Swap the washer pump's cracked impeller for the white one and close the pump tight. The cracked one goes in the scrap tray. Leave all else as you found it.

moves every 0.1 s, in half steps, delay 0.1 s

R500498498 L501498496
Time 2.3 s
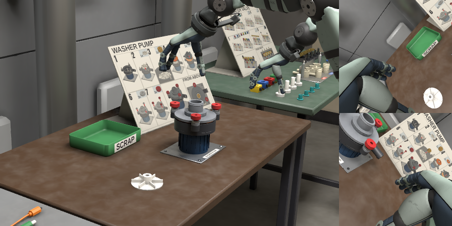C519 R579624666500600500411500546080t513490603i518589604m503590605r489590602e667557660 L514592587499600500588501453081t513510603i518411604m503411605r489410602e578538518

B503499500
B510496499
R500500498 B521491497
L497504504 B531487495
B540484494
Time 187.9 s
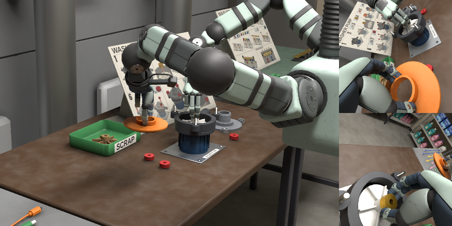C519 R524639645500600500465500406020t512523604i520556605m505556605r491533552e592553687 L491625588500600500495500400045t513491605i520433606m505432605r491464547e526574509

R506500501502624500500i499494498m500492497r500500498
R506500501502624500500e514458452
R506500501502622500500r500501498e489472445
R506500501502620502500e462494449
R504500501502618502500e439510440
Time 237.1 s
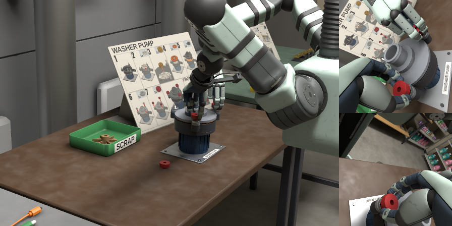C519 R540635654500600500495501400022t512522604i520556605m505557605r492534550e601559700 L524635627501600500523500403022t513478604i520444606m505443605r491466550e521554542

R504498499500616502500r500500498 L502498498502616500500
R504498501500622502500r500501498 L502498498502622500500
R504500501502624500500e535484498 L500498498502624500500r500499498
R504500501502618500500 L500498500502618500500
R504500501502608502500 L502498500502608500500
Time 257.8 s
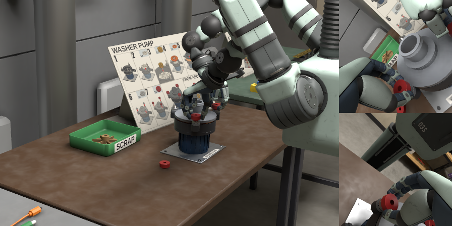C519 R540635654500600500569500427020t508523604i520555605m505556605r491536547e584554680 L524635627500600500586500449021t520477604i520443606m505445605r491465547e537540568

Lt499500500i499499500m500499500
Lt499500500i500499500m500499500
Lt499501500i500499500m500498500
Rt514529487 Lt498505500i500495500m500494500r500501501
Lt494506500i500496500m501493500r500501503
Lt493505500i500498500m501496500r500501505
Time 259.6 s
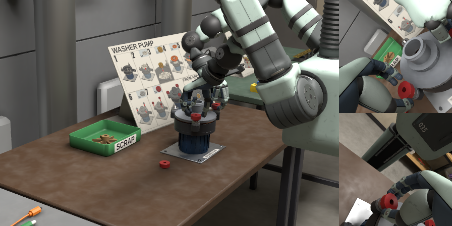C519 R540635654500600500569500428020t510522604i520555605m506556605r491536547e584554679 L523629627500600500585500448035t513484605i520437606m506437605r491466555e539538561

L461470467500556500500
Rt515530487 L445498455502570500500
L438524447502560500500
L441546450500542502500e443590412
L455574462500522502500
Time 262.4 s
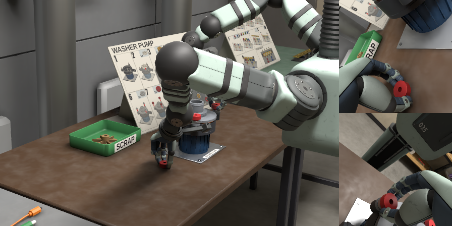C519 R540635654500600500569500428021t512522604i520555605m505555605r491536547e584554679 L503665611501600500549500413025t513480605i520443606m506442605r491466555e510576532

Lt500498499i499503499m500501499
L502500500t501492498i499505498m500502499r500500499
Lt502485496i499507498m499504498r500500497
Lt502483496i499508498m499506498
hold
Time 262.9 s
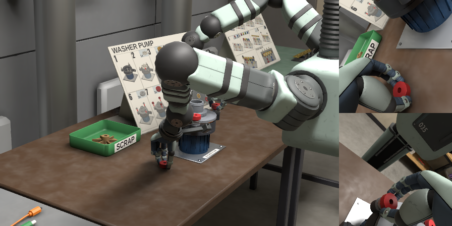C519 R540635654500600500569500428021t512522604i520555605m505555605r491536547e584554679 L503665611501600500549500413022t513479604i520446606m505443605r491466553e510576532

Lr500500498
Lt501486496i498509497r500500498
R506500503500508500500 Lr500500498
R506498503500532500500
R506498503500558500500 Lm500507498r500499498
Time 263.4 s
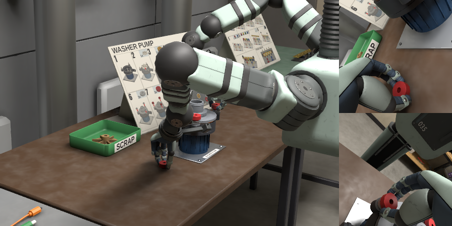C519 R540635654500600500563500422021t512522604i520555605m505555605r491536547e586555682 L503665611501600500549500413021t512478604i520446606m505443605r491466550e510576532

R506498503500572500500
R508498503500578500500
R506498501500578500500 Li499508498m500506498r500499498
R506498501500574500500e555528560
R504498501500556502500
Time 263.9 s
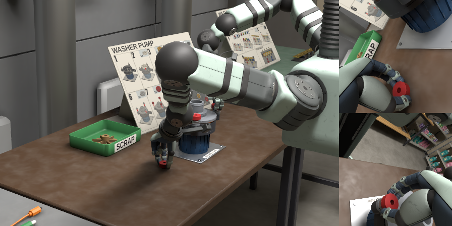C519 R540635654501600500510500400019t517523604i520554605m505556605r491536547e597559697 L503665611501600500549500413021t512479604i520446606m505444605r491465548e510576532

R500498500500540502500t505527488m499484494
R493498503500530500500t491514494i499488496m499482493
R495498507500528500500t491503500
R496498512500528502500t492504500i499490497m500484494
R496496512500522502500t492506498i499490496m501484493
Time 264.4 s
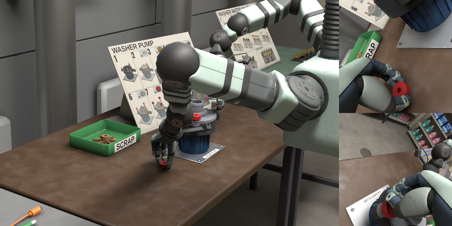C519 R541635653501600500476500403000t525545596i518547603m504553605r491536547e605562704 L503665611501600500549500413021t512479604i520446606m505444605r491464547e510576532

R494498511500514502500t492507497i499489496m500482492
Rt492508497i499488496
Rm498482492
Rt491504499i499491496m503484493r500501499
R498500514t490496502i500495498m505490496r500501498
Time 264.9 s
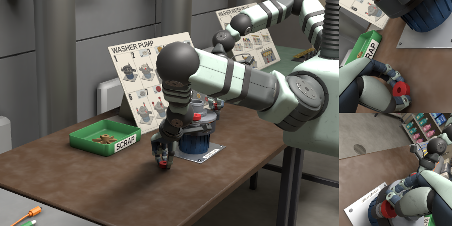C519 R541635652501600499471499404000t525546597i519547605m500551605r491536546e606563705 L503665611501600500549500413021t512479604i520446606m505444605r491464547e510576532

R504500503500500500500t489488504i500499500m505494498
Rt489484505i500501501m502495498r501500500
Rr500499502
Rr500499504
Rt492487505i500499500m500496499r500499504
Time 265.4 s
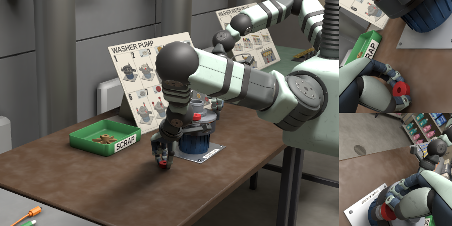C519 R541635652501600499472499404000t521542598i519550606m506550606r491536547e606563705 L503665611501600500549500413021t512479604i520446606m505444605r491464547e510576532

Rt493495503i500494498m499492497r500499503
Rt495505498i499489495m499487494
R498502510500510500500t495512495i498485493m499484492r500500499
R498502510500536500500
R500500510502562500500r500501498
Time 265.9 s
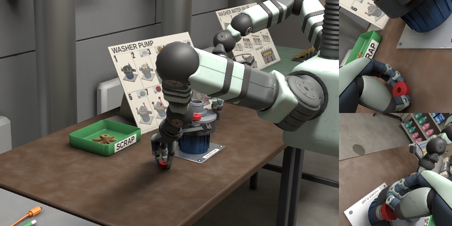C519 R541635652501600499462499407000t521544598i520548605m509548605r491535549e608563705 L503665611501600500549500413021t512479604i520446606m505444605r491464547e510576532

R502500511502574500500t496512494i497485494m495484492r500501498
R502502511502578500500
R500502512502578500500
R502502512502578500500t497512493i498483493m495482491e502478486
R502502514502578500500e490470474
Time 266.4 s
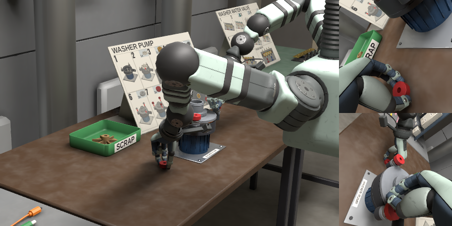C519 R541635651501600498413500450000t518545598i518549606m509550606r491536547e613559705 L503665610501600500549500413021t512479604i520446606m505444605r491464547e510576532

R501502518502580500500e479456456
R500504522504574501500m496481490e470452445
R500504524504546499500
Rt499513493
hold
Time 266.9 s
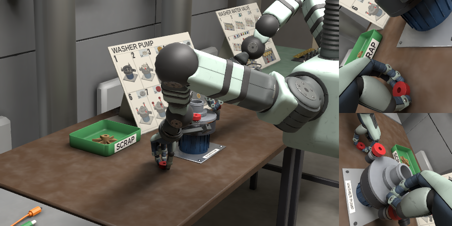C519 R540635649501600497400500493000t518544599i517548606m507548606r491536547e608551696 L503665610501600500549500413021t512479604i520446606m505444605r491464547e510576533

R505500509500500500500i499483493
R503500507500500500500t499512492
Rt499512491i500484493
R506500513i502485494m498484491
Rt500512490
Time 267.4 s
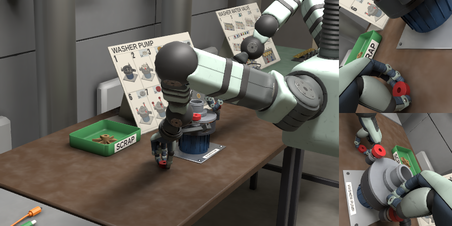C519 R540635648500600496400500492000t517544599i514548605m506546605r491536547e607551695 L503665611501600500549500413021t512479604i520446606m505444605r491464547e510576533

R504498503500500500500t499509493i502488495m498486492r500501499
Rt498501498i503492498m498490495r500501498
Rt497494501i504497500m498494497
Rt497489503i503501502m499499500
Ri502501501r500499502
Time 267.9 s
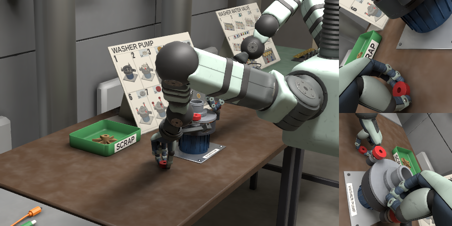C519 R540635648500600496400500492000t515538599i518547606m504545605r491537545e607551695 L503665611501600500549500413021t512479604i520446606m505444605r491464547e510576532

R505500507i501501500m501498499r500499503
Rt499498502i500499499r500498504
Rt499501501i500500499r500499503
R502500500500500500500i501501499
Rt500502501i501502500r500500501
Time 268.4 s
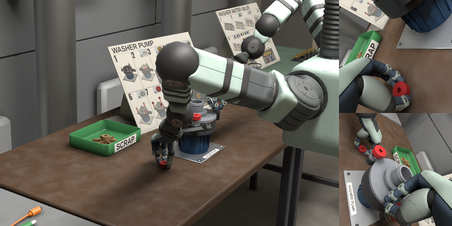C519 R540635648500600496400500492000t513532602i518543606m505545605r491535550e607551695 L503665611501600500549500413021t512479604i520446606m505444605r491464547e510576532

Ri501503500r500500501
Ri501503500
Rt500502500i501502499
Rt500502500i501501499m500497499
Rt500502500
hold
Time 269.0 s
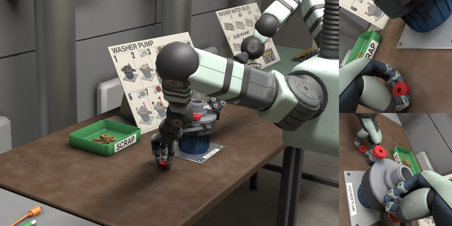C519 R540635648500600496400500492000t513534603i520543605m505545605r491535551e607551695 L503665611501600500549500413021t512479604i520446606m505444605r491464547e510576532

hold
R503500505t500499500i500501500m500499499r500499501
R506500513502502500500t500495501i500505501m500504500r500499503
R506500513t500491502i500509501m500508500r500499504
Rt500491502i500509501m499508500r500500504
R500500510502502500500t500494501i500506500m499507500
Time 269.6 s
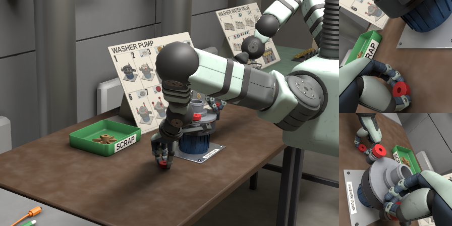C519 R541635648501600496400500492005t513531604i520548605m506548605r491534553e608551695 L503665611501600500549500413021t512479604i520446606m505444605r491464547e510576532

Rt500497500m499507500r500500501
hold
Rm499506501
Rm498506502
Rm498507502 L502498502
L502482502
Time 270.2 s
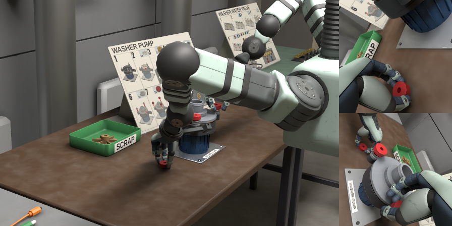C519 R541635648501600497400501492015t513525604i520554605m506552604r491534555e607551695 L503665611501600500549500413021t512479604i520446606m505444605r491464547e510576532

Rt500499500m498507502 L502460502500498500500
Rt500498500i500502500m498509502 L501432506500490500500
R498496512m498510502 L502408511498480500500
R498490512m499509502 L504392515498468500500
R504482503t500499500i500501500m501500500 L505388517498458500500
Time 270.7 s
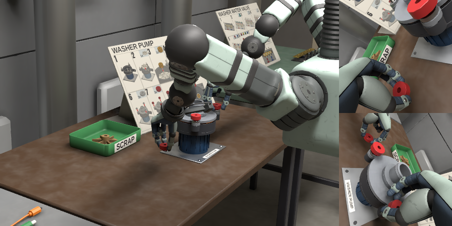C519 R540634650501600497400501493023t513523604i520556605m503562606r491534555e608551695 L503647613501600500560499420021t512479604i520446606m505444605r491464547e517562534

R504462499t500496500i500504500m502499499 L506390527500450502500
R504442501t500492500i500508500m501501499 L507400542498444502500e557416586
R512440524t500489500i500510500m501506499 L509422568498440500500e555430624
R525452557t500488500i500511500m500509500 L513452595498438500500e552452654
R538470581t500488500i500511500m500511500 L515476610500440500500
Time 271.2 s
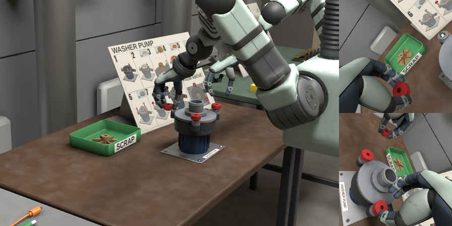C519 R543622655500600497400500493040t513513605i520566606m505566605r491534555e620549697 L505624626501600499592499460021t512479604i520446606m505444605r491464547e532542559

R544484590t500490500i500510500m500510500 L518488616500444500500
R547492589 L516500612500450502500
R545492586500502500500e574562542 L516512604500456502500
R543492586500506500500m500501500e564572541 L513528573500466502500
R541494586500508498500e555576537 L507542533502478500500
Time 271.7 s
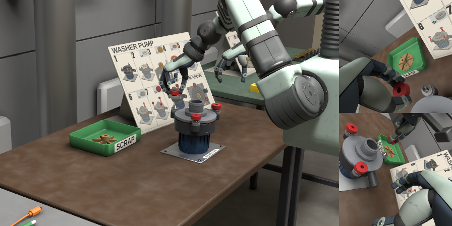C519 R553619677500600496400500494059t513504605i520575606m505576605r491534555e638560707 L508624653501600499600499500021t512479604i520446606m505444605r491464547e543546592

R541494584502508498500e548570526 L501536506502488500500
R538492581502510498500e542564519
R534492568502508498500e530550513
R528494551500506498500 L501498496
R518496529
